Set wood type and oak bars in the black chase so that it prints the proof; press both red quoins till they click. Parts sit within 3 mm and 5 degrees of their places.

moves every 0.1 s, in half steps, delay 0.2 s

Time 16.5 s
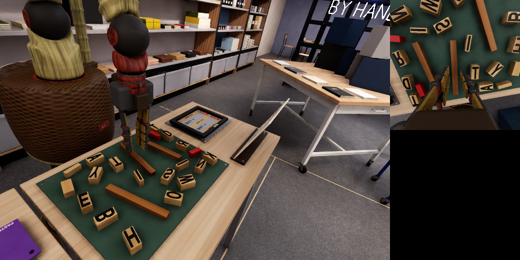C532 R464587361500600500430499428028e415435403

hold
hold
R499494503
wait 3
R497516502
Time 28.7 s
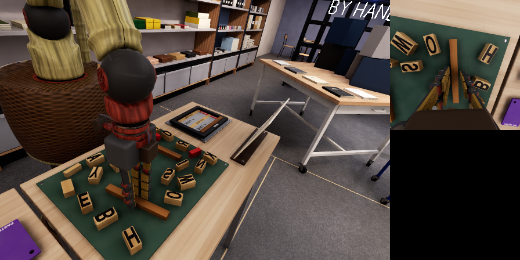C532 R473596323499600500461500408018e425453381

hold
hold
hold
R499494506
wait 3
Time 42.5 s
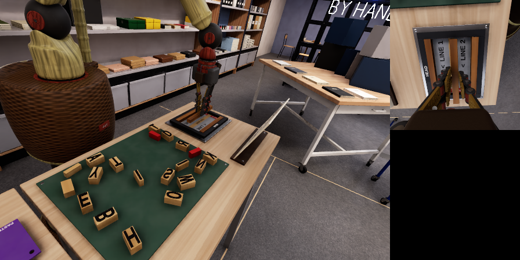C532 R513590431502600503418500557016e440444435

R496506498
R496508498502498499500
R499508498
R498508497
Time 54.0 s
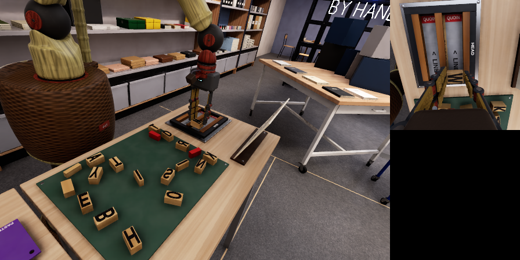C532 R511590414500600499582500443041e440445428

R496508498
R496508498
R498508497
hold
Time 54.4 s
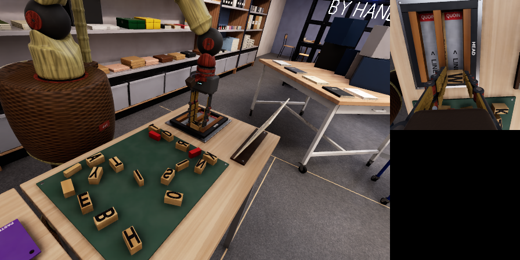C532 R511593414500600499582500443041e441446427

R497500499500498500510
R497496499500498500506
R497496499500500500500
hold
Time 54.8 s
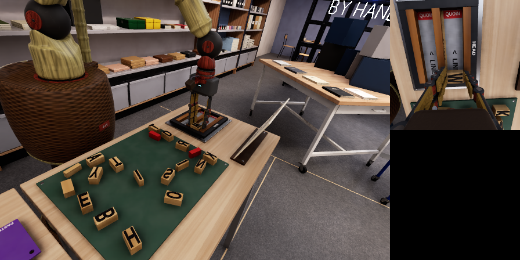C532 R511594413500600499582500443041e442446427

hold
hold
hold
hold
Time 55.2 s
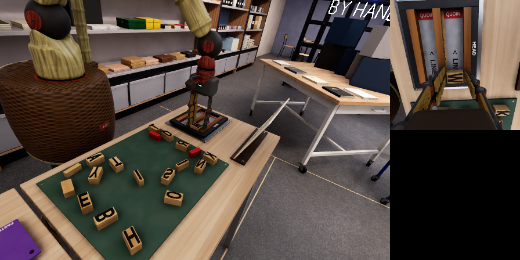C532 R511594413500600499582500443047e442446427

hold
hold
hold
R496496498
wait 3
R497482499
R496466493
R484452465500496500500
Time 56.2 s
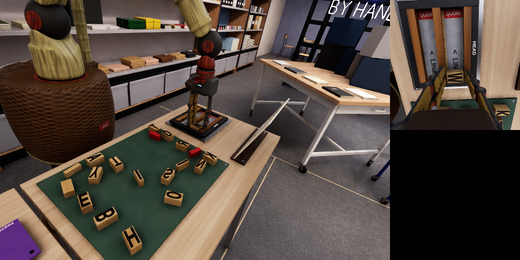C532 R511594413500600499582500443047e442446427

R471452431500490500500
R461464408502488499500
R457482399500486500500
R458496396500486500500
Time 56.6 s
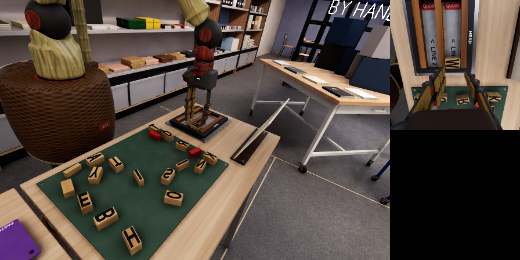C532 R507585404500600499585500447047e436442425

R460504399498486501500
R465512418498488501500
R473516441498492501500
R485510469
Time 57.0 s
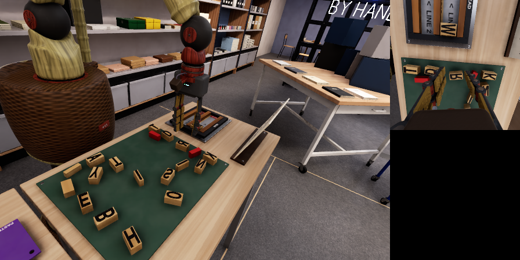C532 R498585383500600500590500455047e431441415

hold
hold
hold
hold
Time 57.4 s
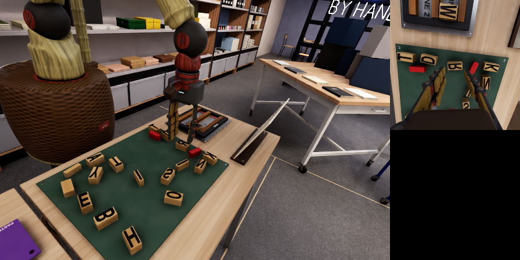C532 R496587377500600500591500458047e431442411

R500498500
hold
hold
hold
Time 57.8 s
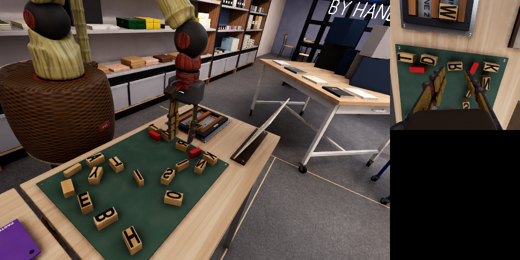C532 R496587377500600500591500457047e431442411

R498512501
R498528501
R498532501
R499522498
R496514501
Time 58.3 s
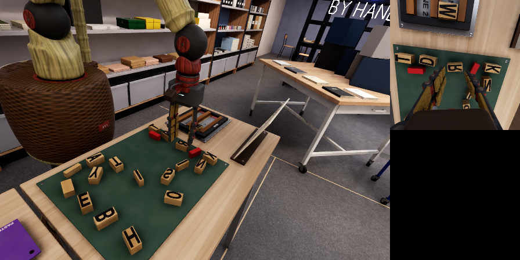C532 R496590378500600500590500457047e433444410

R496508501
hold
hold
R498496501499500498491
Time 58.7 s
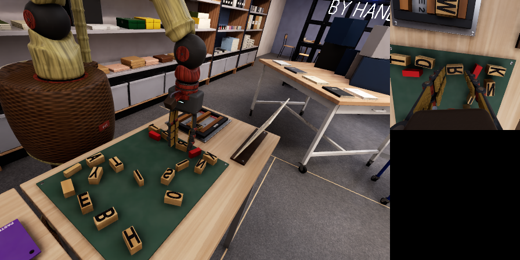C532 R496595378500600500591500457047e435446409

hold
hold
hold
hold
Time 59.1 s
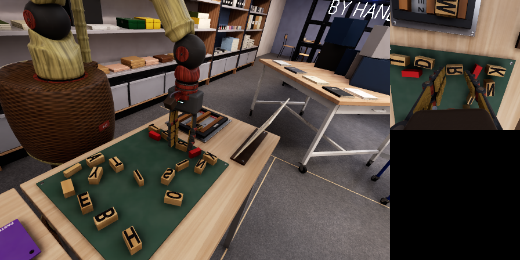C532 R496595378500600499591499457047e434446409

hold
hold
hold
R497498499500500500496
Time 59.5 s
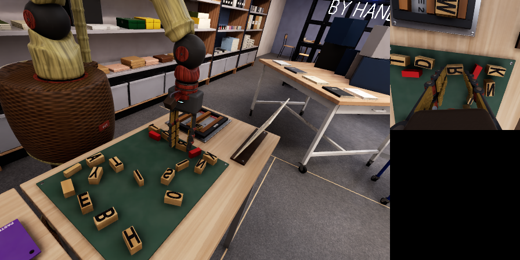C532 R496595378500600499591499457041e434446409

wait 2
R497480499
R498464501500504500500
R504452509500522500500
R506454520502542499500
R512466528502558499500
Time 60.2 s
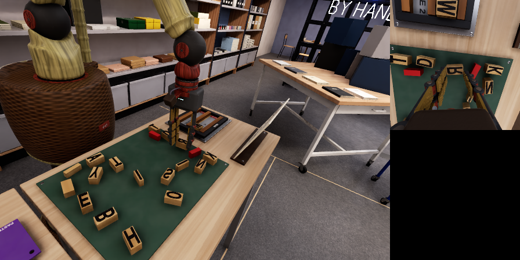C532 R496591378500600499590499457041e433444410

R512480533500568500500
R514488532501572502500
R514490532502574499500
R512492533502574499500
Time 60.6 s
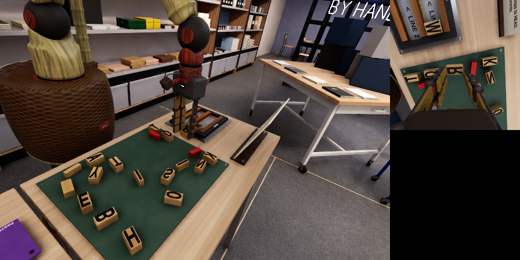C532 R498585383500600499567499426041e431441414

R510492534502574499500
R512494533500574500500
R514494532500574500500
R512496533502574499500
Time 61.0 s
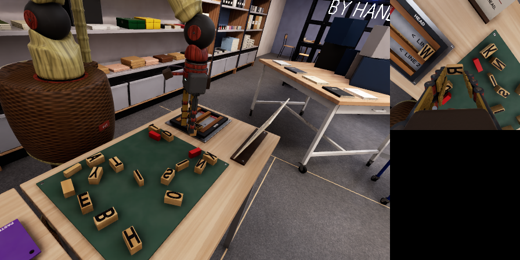C532 R502584390500600499519499402041e432440418

R511496531502574499500
R511496531502574499500
R511496531502574499500
R512498533502574499500
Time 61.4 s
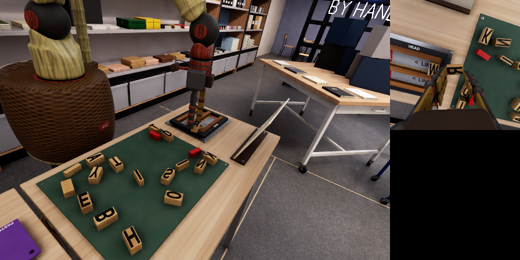C532 R505583398500600499459499409041e434440421

R512498533502574499500
R512498533502572499500
R511498531500572500500
R511500531500574500500
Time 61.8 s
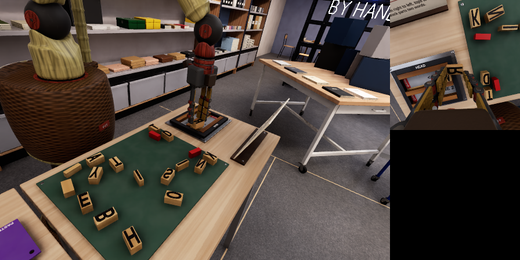C532 R508583404500600499422500437041e435441424

R512500533502574499500
R511502531502574499500
R511502531502574499500
R511504531502574499500
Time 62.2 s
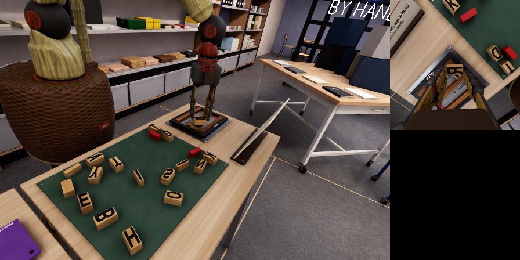C532 R511584411500600499401499486041e437442427

R513506530502572499500
R509512525500560500500
R506514520500544500500
R502508511502524499500
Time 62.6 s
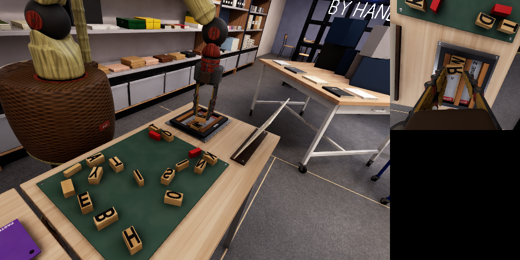C532 R514585417500600500408500538041e439443430

hold
R496496498500502500500
hold
hold
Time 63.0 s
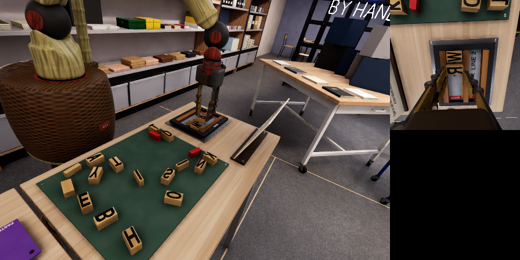C532 R516588420500600500417500556041e441445431

hold
R499502498
R499506498
R496508498
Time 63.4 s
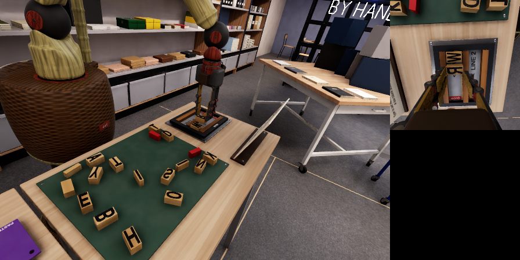C532 R515588420499600500418500557041e441445431

R496508498
R494508499
R496508498
R495508496
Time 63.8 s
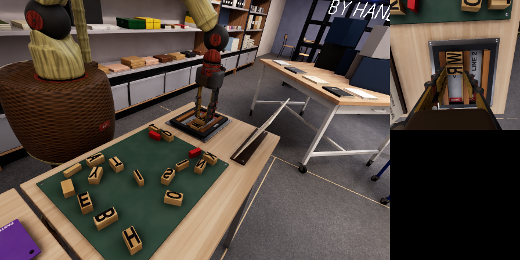C532 R516590420499600500418500557041e442446431

R497508495
R496508498
R497508499
R497506499
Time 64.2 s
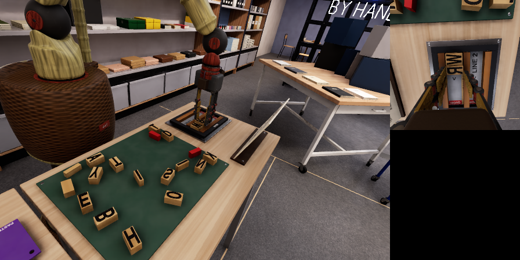C532 R515593420499600500418499557041e443447430

hold
R497498499499500498510
R496496498499502498506
hold
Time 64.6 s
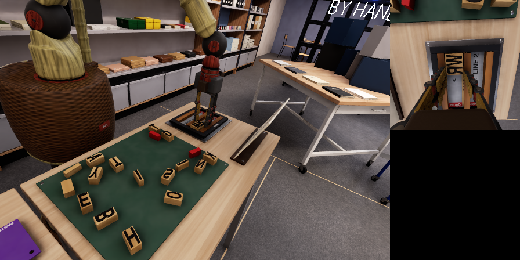C532 R515594420499600500418500557041e444448430

R499498498
hold
hold
hold
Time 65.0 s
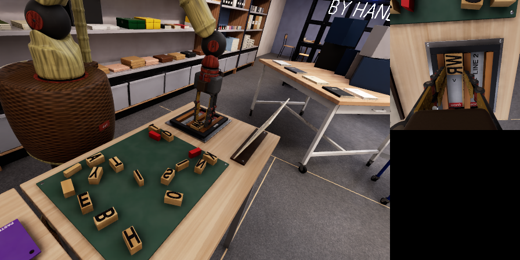C532 R515594419500600499418500557046e444448430

hold
hold
hold
R496496498
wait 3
R499480498
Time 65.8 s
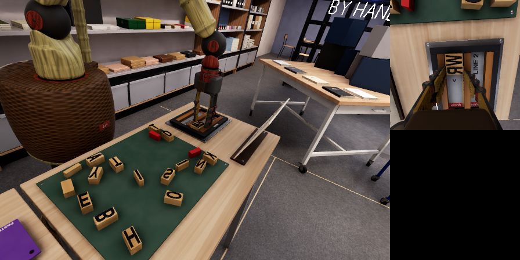C532 R515594419500600499418500557047e444448430

R497464492502494499504
R487454458502474499500
R473456422501452502500
R470466397501440502500
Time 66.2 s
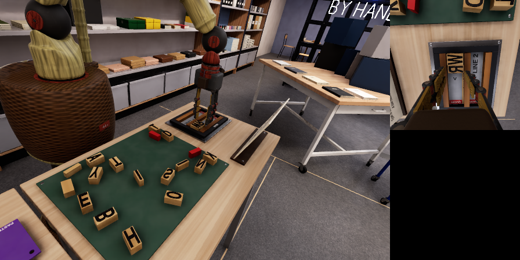C532 R515590418500600500416500554047e442446430

R467480392500434500500
R467490392498432501500
R468492394498432501500
R468496394498432501500
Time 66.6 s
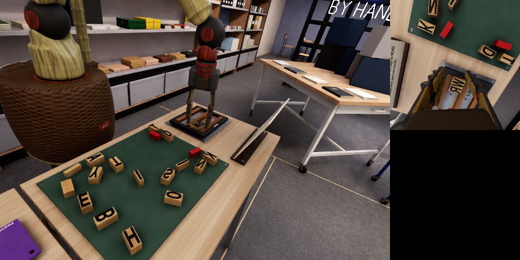C532 R508584397500600501401500513051e436443421

R467498392498432501500
R466502391498432501500
R467506395498434501500
R473512415497446499500
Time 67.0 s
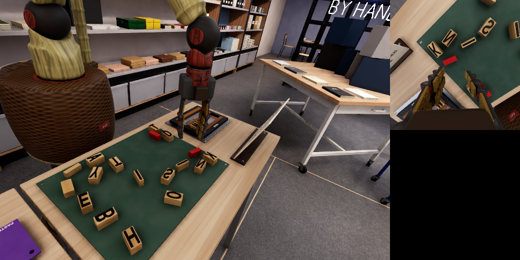C532 R502584375499600501407499464051e434443411

R482512437499460498500
R489508469498478501500
R496500491498492501500
hold
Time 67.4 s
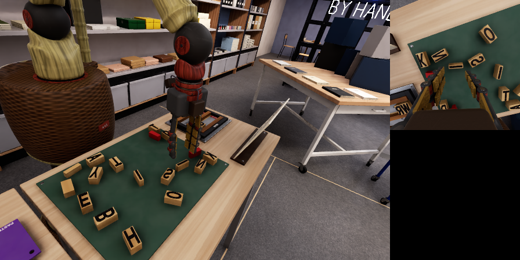C532 R497587358499600501425500434051e433446402

hold
hold
hold
hold
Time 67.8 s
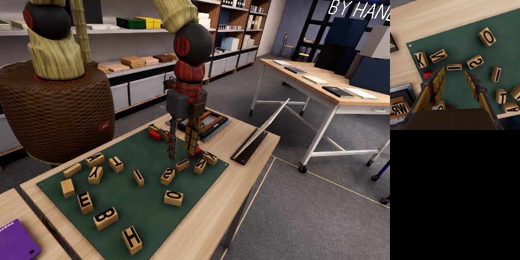C532 R497587358499600500426499433051e433447401

R499498503
hold
hold
hold
R498512501
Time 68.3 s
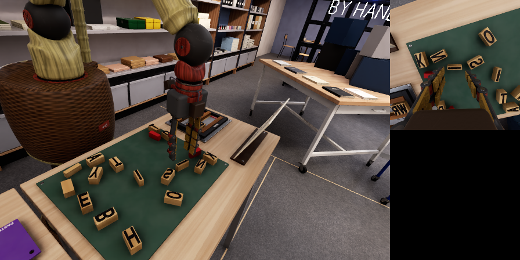C532 R497587358499600500426499433051e433447401

R498526501499500498500
R497530502
R498522501
R497514502
R497506502
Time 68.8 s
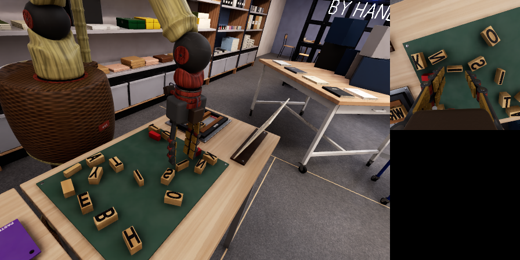C532 R497592358499600500426499433051e435449400

hold
hold
R498498501500502500487
hold
